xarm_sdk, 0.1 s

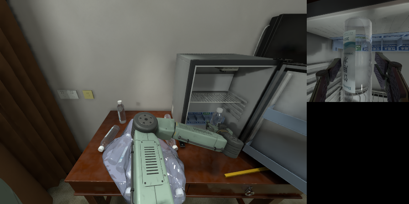R 879 -27 134, 92 21 -33, -22 97 0, 68. Base. Camera 235 45 584, 76 44 -48, 50 -87 0
arm.set_servo_cartesian([879.3, -26.7, 134.2, -179.6, 70.9, -166.7])
arm.set_gripper_position(480)
base.move(0.0, 0.0, 0.0)

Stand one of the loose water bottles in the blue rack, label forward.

arm.set_servo_cartesian([879.4, -29.0, 133.2, -179.5, 73.9, -151.7])
base.move(0.0, -0.2, 0.0)
